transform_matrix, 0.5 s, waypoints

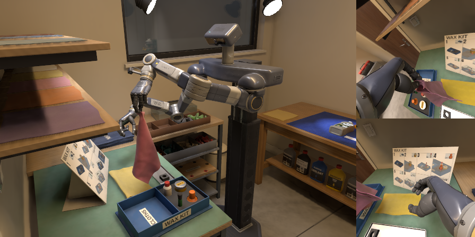R 521 -255 1011, 14 69 -71, 98 -20 0, 36, tips 15 21 124, 24 73 126, 6 72 126, -10 40 66, -22 39 59. L 543 -28 1214, 8 6 -100, -80 -59 -10, 0, tips 11 -38 123, 24 -47 125, 6 -57 124, -10 -43 56, -22 -42 51. Base. Camera 955 988 1576, -49 -80 -35, -85 53 -3
right matrix: 0.143 0.980 0.142 0.521 0.693 -0.201 0.693 -0.255 0.707 0.000 -0.707 1.011; gripper: 0.036; thumb: 0.015 0.021 0.124; index: 0.024 0.073 0.126; middle: 0.006 0.072 0.126; ring: -0.010 0.040 0.066; little: -0.022 0.039 0.059
left matrix: 0.594 -0.801 0.078 0.543 -0.804 -0.591 0.062 -0.028 -0.004 -0.099 -0.995 1.214; gripper: 0.000; thumb: 0.011 -0.038 0.123; index: 0.024 -0.047 0.125; middle: 0.006 -0.057 0.124; ring: -0.010 -0.043 0.056; little: -0.022 -0.042 0.051
base: 0.000 0.000 0.000

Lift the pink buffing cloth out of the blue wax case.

right matrix: 0.142 0.980 0.142 0.521 0.693 -0.201 0.692 -0.255 0.706 0.000 -0.708 1.011; middle: 0.006 0.073 0.125; little: -0.021 0.039 0.058
left matrix: 0.594 -0.801 0.077 0.543 -0.804 -0.591 0.062 -0.028 -0.004 -0.099 -0.995 1.214; thumb: 0.017 -0.057 0.116; index: 0.021 -0.038 0.121; middle: 0.006 -0.051 0.122; ring: -0.011 -0.043 0.056
